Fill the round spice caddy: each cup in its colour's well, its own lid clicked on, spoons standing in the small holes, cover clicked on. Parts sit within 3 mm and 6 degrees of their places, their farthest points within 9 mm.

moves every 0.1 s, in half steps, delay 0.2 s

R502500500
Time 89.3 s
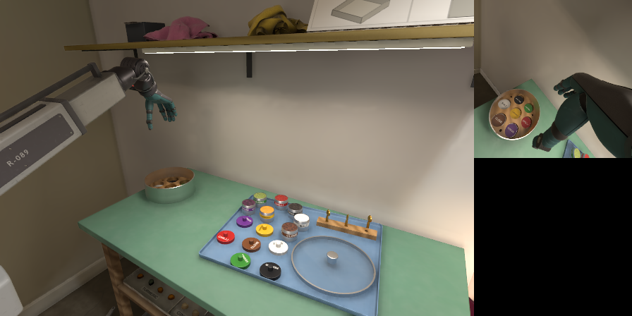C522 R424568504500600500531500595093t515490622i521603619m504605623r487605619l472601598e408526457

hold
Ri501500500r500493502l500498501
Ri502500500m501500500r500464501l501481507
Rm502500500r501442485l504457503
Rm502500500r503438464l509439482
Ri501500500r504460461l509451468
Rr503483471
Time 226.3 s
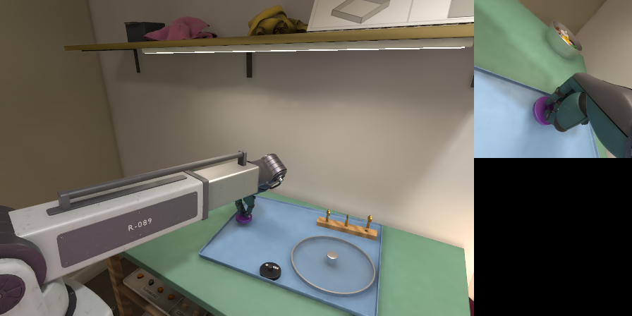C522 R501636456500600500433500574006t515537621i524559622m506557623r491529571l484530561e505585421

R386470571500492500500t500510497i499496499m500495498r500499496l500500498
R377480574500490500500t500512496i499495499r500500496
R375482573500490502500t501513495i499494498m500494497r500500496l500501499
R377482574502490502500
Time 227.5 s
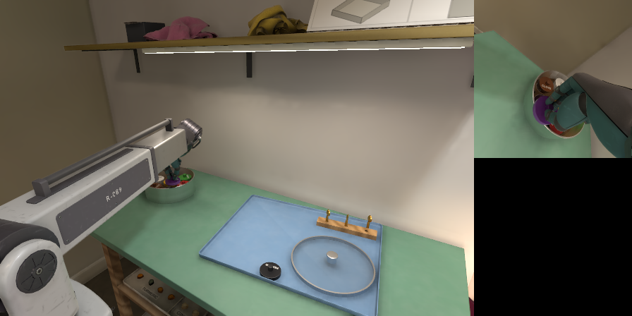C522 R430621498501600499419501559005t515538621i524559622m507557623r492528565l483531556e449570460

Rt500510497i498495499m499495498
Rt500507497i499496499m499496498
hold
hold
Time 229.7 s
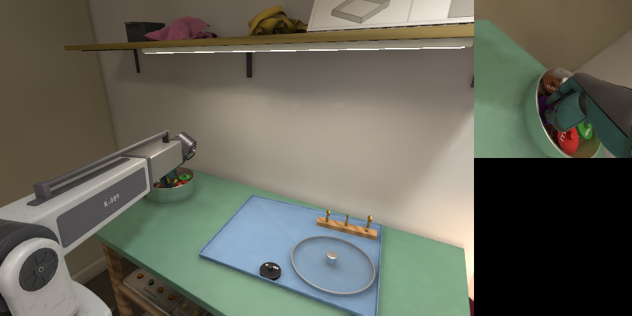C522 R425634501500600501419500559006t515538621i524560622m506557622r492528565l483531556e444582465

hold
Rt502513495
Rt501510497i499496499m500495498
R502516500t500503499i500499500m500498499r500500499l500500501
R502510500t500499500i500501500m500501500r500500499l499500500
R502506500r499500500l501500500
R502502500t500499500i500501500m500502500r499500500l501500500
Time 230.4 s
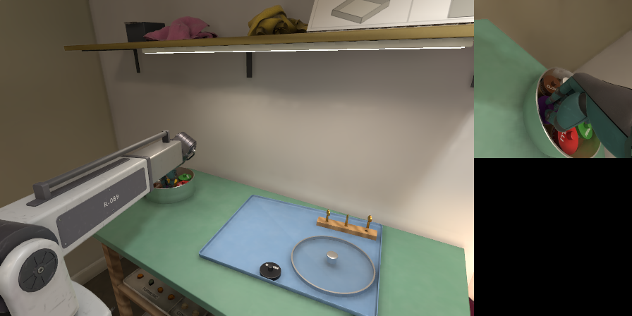C522 R425634502500600500419500559005t515538621i524560622m506557622r492528565l483531556e443582465

R502500500t500498500i500501500r501500500l501500500
R502494500t500496500i500503500m500504500r501500500
R505474497t499491501i499507500m500509501r500500503l500500502
R512452490t500491501i499508500m500511501l500500508
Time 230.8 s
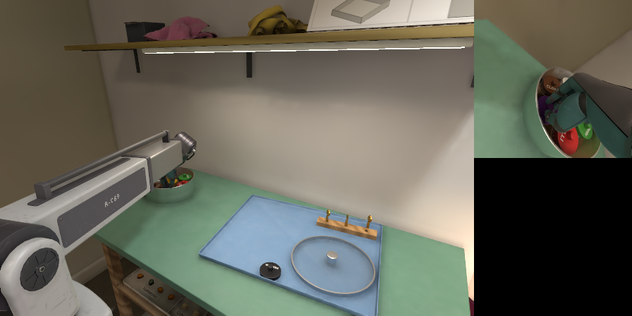C522 R425634502500600500419500559008t515537620i524561623m506558622r492528565l483531556e443582465

R535444462i500505500m500507501r499502509l500500506
R562448434l500501509
R580470413r500501505l500501505
R588488404r500501503
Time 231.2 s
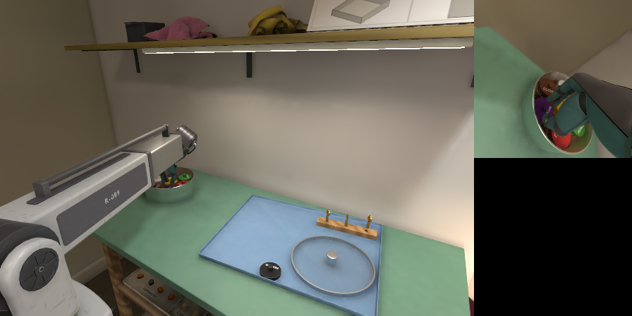C522 R428626498500600500419500559026t515528621i523569624m506569623r492529570l483531561e446575461

R591504400r500501503l500501502
R593512401l500501502
R590516402l500501504
R590518402
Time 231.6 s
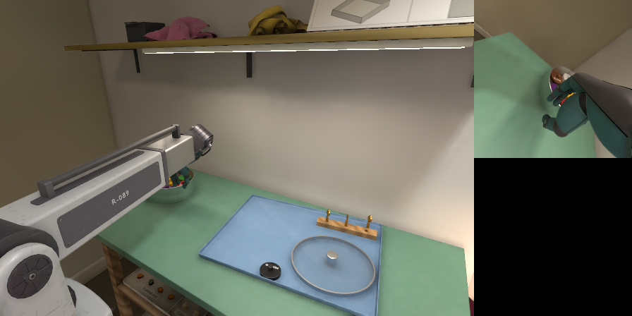C522 R445622479500600501419499559027t515526621i524569623m506569623r492530576l483532566e459572443

R590516402l500500503
R590516402
R590518402
R590518402
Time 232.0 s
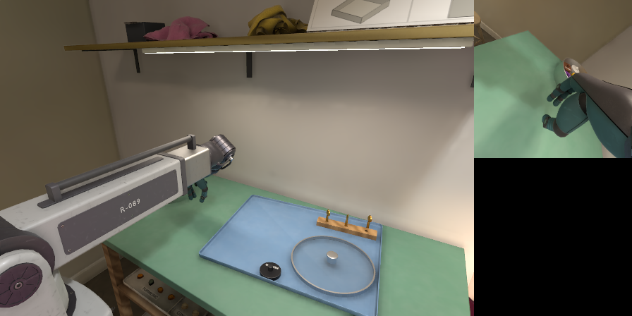C522 R463625459500600501419499559027t515526621i524569623m506569623r491531578l482532569e474574425

R593516401
R590516402
R590516402
R593518401
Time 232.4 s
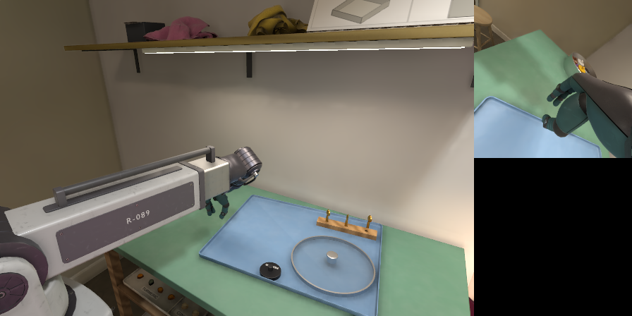C522 R481628438499600501419499559027t515526621i524569623m506569623r491531578l482532570e488577407

R593518401
R590518402496498499500
R588518404
R582518413
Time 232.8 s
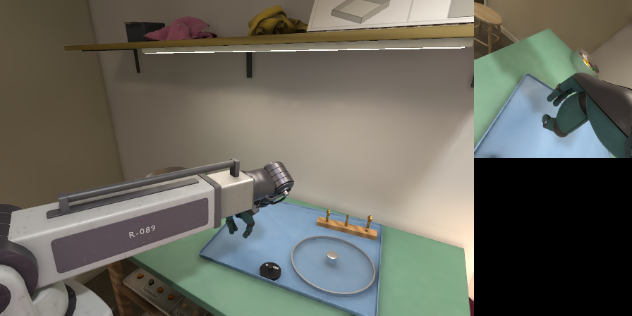C522 R499631418499600501419499559027t515526621i524569623m506569623r491531578l482532570e504579391

R563518432
R545516453
R522512478
hold
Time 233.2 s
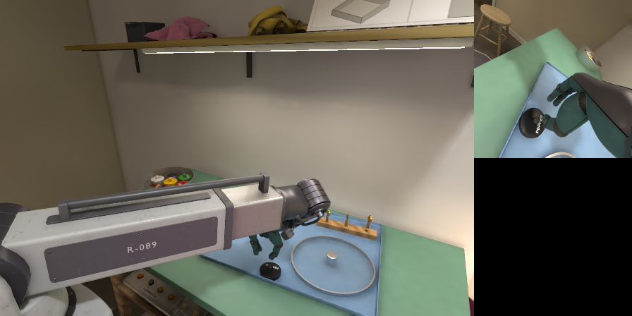C522 R515635400499600501419499558027t515526621i524569623m506569623r491531578l482532570e518582377

R502502500
hold
R502502502i500497500m500498500
R500514502t500504501i500494500m500495500
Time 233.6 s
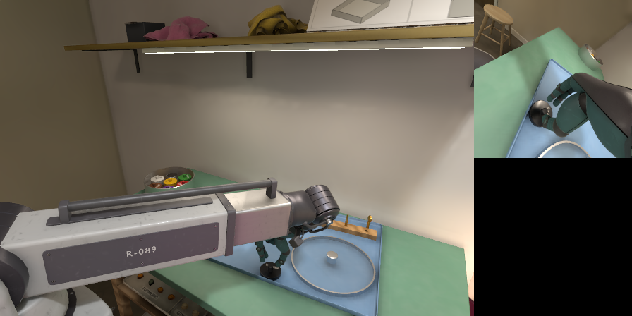C522 R518636397500600500419500558027t515526621i524569623m506569623r491531578l482532570e520583375

R502528502m500495500
R502530500t500504500i500494499m500495500
R502522502t500505500i500494499m500495500
R500512502t500505500m500495500
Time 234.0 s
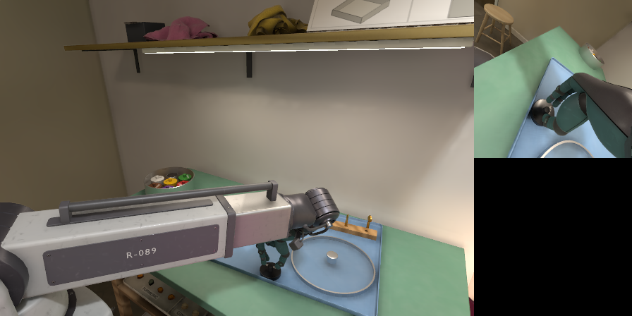C522 R518639397500600500419500558021t515529622i524564623m506565623r491531578l482532570e521586375

Ri500498500m500495500
Rt500505500i500498500
Rt500502499i499498500m500498499
Rt500507497i499496499m500496498r500499497l500500499
